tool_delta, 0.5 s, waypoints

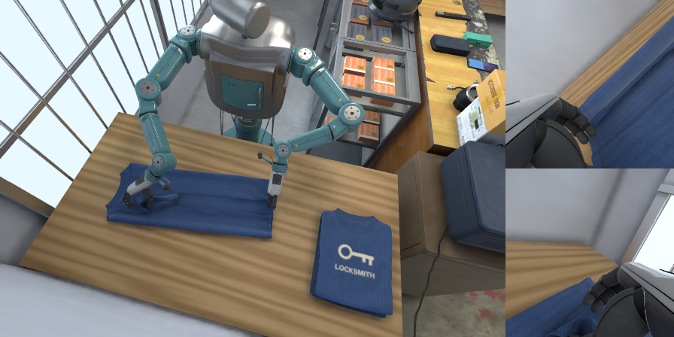R -409 1006 386, -10 91 -40, -96 -19 -21, 44, tips 15 17 124, 21 76 125, 4 77 125. L 117 1016 423, -3 98 -20, 12 21 97, 44, tips 15 -17 124, 21 -76 125, 4 -76 125. Base. Camera 1045, 4 87 49, 100 -4 0

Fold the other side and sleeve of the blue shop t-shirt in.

R501499386509483500501t500500500i500500501m500500500 L495471419486504542501t500500500i500500500m500500500 B500500500
